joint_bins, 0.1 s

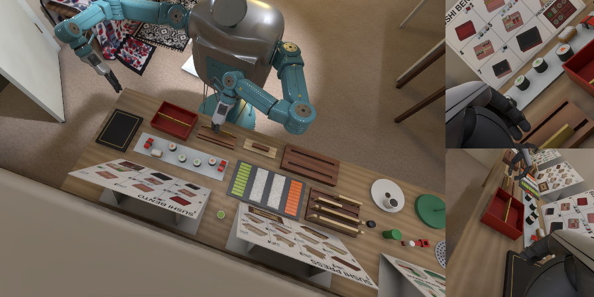R joints 61 84 -30 96 119 -87 -57, 453 -422 136, 0 0 -100, 34 94 0, 96, tips 15 -12 123, 21 106 124, 4 106 125. L joints 111 29 -94 139 59 -99 112, 429 79 81, 0 -2 -100, -100 -6 0, 16, tips 15 -31 124, 22 -63 126, 4 -62 126. Torso joints 171. Base. Camera 879 235 969, -37 -9 -92, -39 92 7

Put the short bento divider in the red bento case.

128 128 128 128 128 128 128 255 128 128 128 128 128 128 128 128 128 128 133 128 131 128 128 126 41 128 128 128 128 128 128 128 128 128 128 128 128 128
